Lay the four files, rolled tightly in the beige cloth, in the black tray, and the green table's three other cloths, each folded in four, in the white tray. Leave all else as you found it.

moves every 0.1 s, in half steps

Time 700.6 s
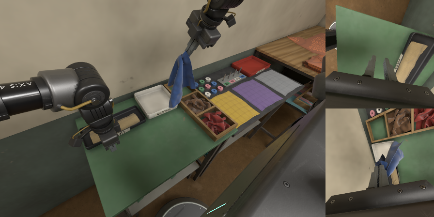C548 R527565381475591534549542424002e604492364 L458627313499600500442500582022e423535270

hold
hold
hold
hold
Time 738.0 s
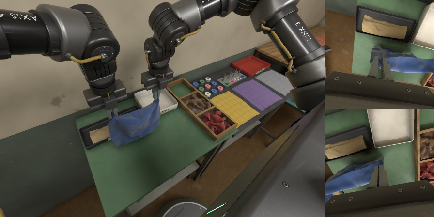C548 R498606359495600507584500555001e558513366 L461603329495600508584500555009e438511272

R524536470510500506500 L525538468507500507500
R525538468510500506500e496506502 L527540465510500506500
R526538467509500508500 L528540463510500506500
R527536465507500507500 L529538462507500507500
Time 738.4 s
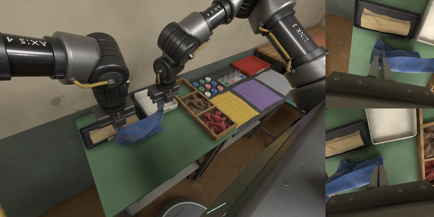C548 R503614352490599514584501555001e557515367 L466611322490598514583501555009e436514273

R527536465507500504500 L529538462506500506500
R529538466505500503500 L530538464
R530540464 L529540462503500502500e514514523
R529540462502498501500 L530540460503500502500
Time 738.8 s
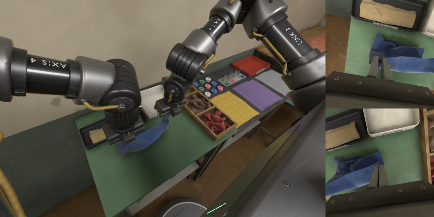C548 R509622345487598517584501555001e553519367 L472619314487597518583501555009e438517277

R529538462503500502500 L530538460
R529536462 L529538462502500501500
R527532465 L528532463
R525526468 L526526467
